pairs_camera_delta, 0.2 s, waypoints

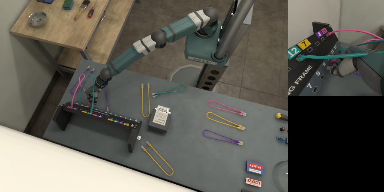R -326 42 1274, 1 85 52, -95 -15 28, 1, tips 14 34 125, 16 56 126, 6 45 64. Base. Camera 2090, -5 -38 -93

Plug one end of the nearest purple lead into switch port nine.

position x=+3 y=+5 z=-1 rotation rx=+0.4 ry=+0.0 rz=-0.6 grip=-1 thumb thumb_x=+2 thumb_y=+19 thumb_z=-6 index index_x=+3 index_y=-18 index_z=-7 middle middle_x=+0 middle_y=+0 middle_z=+0 | base forward=+0 left=+0 turn_left=+0.0
